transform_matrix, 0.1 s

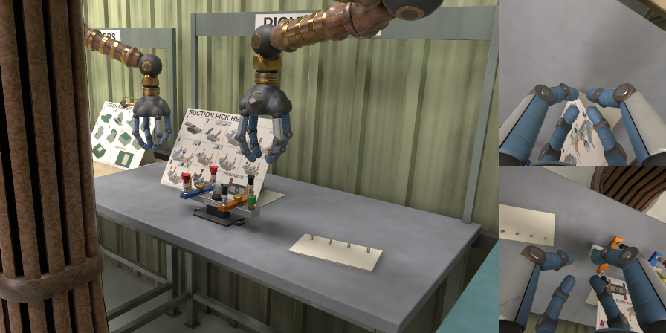R 397 -256 229, 0 0 -100, 40 91 0, 43, tips 0 -32 179, 32 0 179, 0 31 179, -32 0 179. L 525 345 138, 0 0 -100, 33 94 0, 25, tips 0 22 178, 23 0 179, 0 -22 178, -22 0 179. Base. Camera -523 -940 507, 76 60 -26, 63 -78 3
right matrix: -0.915 0.404 0.002 0.397 0.404 0.915 0.003 -0.256 -0.001 0.004 -1.000 0.229; gripper: 0.043; thumb: 0.000 -0.032 0.179; index: 0.032 0.000 0.179; middle: 0.000 0.031 0.179; ring: -0.032 0.000 0.179
left matrix: -0.945 0.328 0.001 0.525 0.328 0.945 0.003 0.345 0.000 0.003 -1.000 0.138; gripper: 0.025; thumb: 0.000 0.022 0.178; index: 0.023 0.000 0.179; middle: 0.000 -0.022 0.178; ring: -0.022 0.000 0.179
base: 0.000 0.000 0.000

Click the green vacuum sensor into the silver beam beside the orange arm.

done
